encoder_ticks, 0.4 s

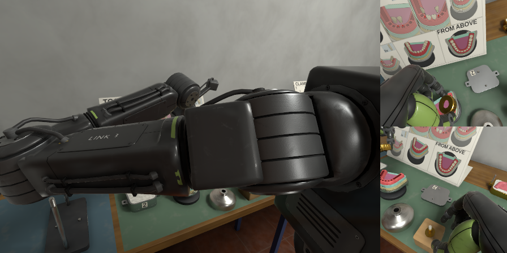R joints 40 45 -63 133 40 -60 66, 344 -15 98, -18 46 -87, 93 38 1, 19, tips 15 23 124, 15 70 126, 6 43 74, -10 40 66, -21 39 60. L joints 53 68 -51 136 65 -84 90, 378 208 169, -14 -40 -91, -90 -33 28, 16, tips 16 -25 124, 15 -66 125, 6 -45 63, -10 -43 56, -22 -41 51. Torso joints 472. Base. Camera -128 351 482, 89 -22 -41, -23 -97 4
2500,2561,1330,3561,2503,1370,2801,19,15,23,124,15,70,126,6,43,74,-10,40,66,-21,39,60,2653,2825,1473,3591,2790,1095,3069,16,16,-25,124,15,-66,125,6,-45,63,-10,-43,56,-22,-41,51,472,0,0,2048

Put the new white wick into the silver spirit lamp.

2460,2500,1298,3510,2424,1382,2804,18,15,23,124,15,70,126,6,43,74,-10,40,65,-21,39,59,2653,2825,1474,3592,2790,1094,3069,0,17,-41,120,17,-51,120,6,-45,63,-11,-42,56,-21,-41,52,472,0,0,2048
